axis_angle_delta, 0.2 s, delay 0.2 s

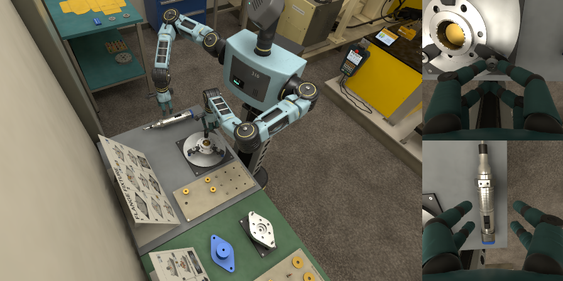R 317 -350 101, 0 0 -100, -36 -93 0, 59, tips 19 -38 131, 19 38 131, -19 37 131, -19 -38 131. L 225 -103 78, 0 1 -100, -28 -96 -1, 13, tips 19 13 130, 19 -16 131, -19 -9 129, -19 1 127. Base. Camera 845 428 1079, -45 -38 -81, -69 72 5

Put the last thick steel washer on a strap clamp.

right position: 0.0 0.0 0.0; rotation: 0.12 -0.07 -0.99 0.1; gripper: 5.9; thumb: 0.0 0.0 -0.1; index: 0.0 0.1 0.0; middle: 0.0 0.1 0.0; ring: 0.0 -0.1 0.0
left position: 0.0 -0.1 -0.5; rotation: -0.87 -0.13 0.47 0.7; gripper: 0.0; thumb: 0.0 -2.1 -1.1; index: 0.0 3.5 -2.1; middle: 0.0 2.7 -1.8; ring: 0.0 -2.4 -1.7
base: 0.0 0.0 0.0
